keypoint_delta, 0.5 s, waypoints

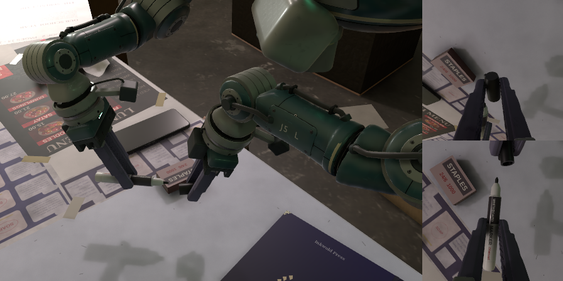R -146 520 509, 34 94 -5, -12 -1 -99, 16. L -35 524 487, -34 92 17, 8 21 -97, 19. Camera 594, -1 66 75, 100 1 0

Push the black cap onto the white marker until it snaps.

R506496503498499488503499519 L496497506500492542509498504
